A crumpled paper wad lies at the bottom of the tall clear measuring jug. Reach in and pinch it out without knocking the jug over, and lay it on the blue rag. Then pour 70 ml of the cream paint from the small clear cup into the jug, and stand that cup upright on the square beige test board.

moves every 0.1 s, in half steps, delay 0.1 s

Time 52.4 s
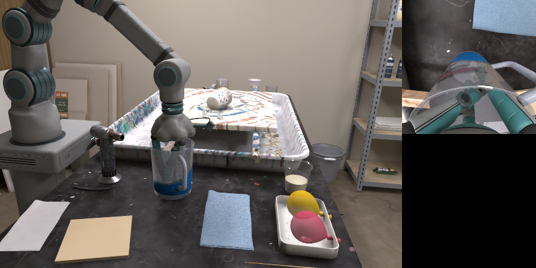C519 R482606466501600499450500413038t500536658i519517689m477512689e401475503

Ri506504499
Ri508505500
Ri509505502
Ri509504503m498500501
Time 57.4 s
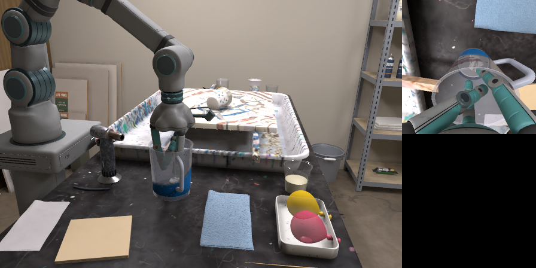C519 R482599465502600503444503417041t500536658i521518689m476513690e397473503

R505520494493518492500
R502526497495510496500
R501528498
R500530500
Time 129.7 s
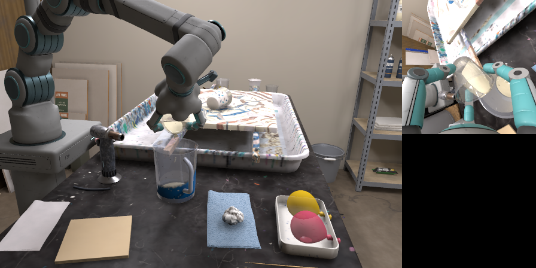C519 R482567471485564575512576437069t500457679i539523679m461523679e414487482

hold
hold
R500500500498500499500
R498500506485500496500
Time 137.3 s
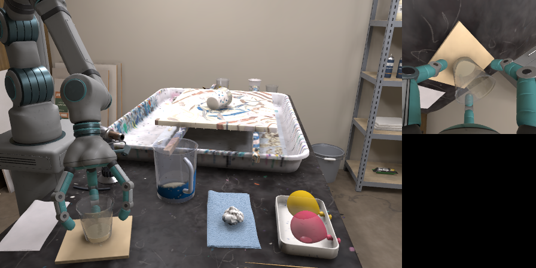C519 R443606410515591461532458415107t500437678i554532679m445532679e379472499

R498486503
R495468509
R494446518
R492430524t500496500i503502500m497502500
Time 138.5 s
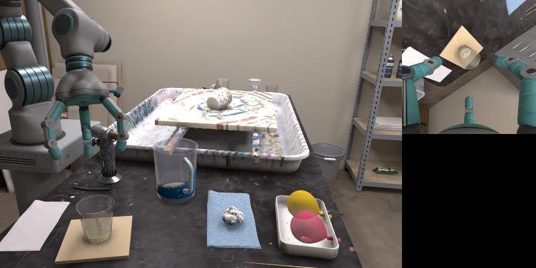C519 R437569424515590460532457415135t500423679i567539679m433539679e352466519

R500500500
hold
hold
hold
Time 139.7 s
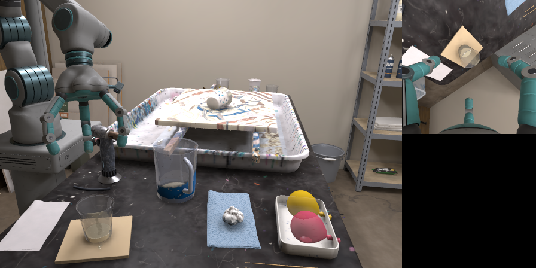C519 R437569424515591461532458415137t500422678i568539679m432539679e353466519

hold
hold
hold
hold
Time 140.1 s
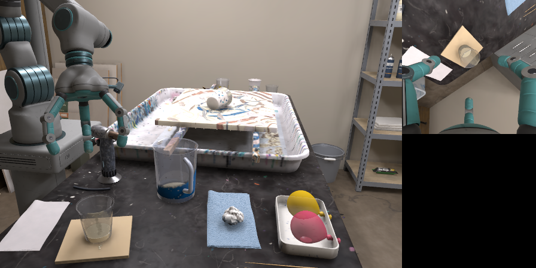C519 R437569424515591461532458415137t500422678i568539679m432539679e353466519

done
